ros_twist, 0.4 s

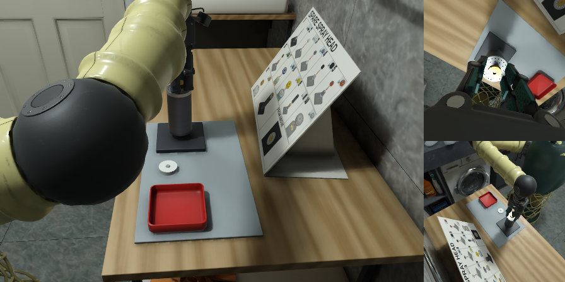R 641 243 173, 0 1 -100, 28 -96 -1, 39. Camera 644 -502 540, 8 80 -59, 100 -9 2

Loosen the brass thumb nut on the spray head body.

twist: {linear: {x: 0.001, y: 0.000, z: -0.002}, angular: {x: -0.01, y: 0.00, z: -1.98}}
gripper: {position: 0.039}
